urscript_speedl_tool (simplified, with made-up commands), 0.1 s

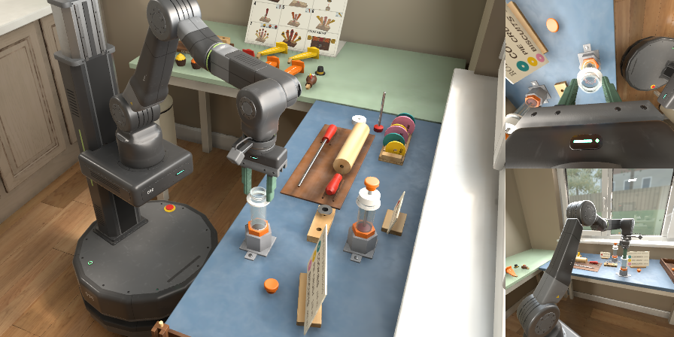R 13 689 868, 0 100 0, -88 0 48, 46. Camera 852, 0 58 81, 100 0 0

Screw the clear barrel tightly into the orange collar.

speedl(in_tool([0.007, 0.007, -0.007, 0.01, 0.00, -2.09]), a=5)
rq_move(149)
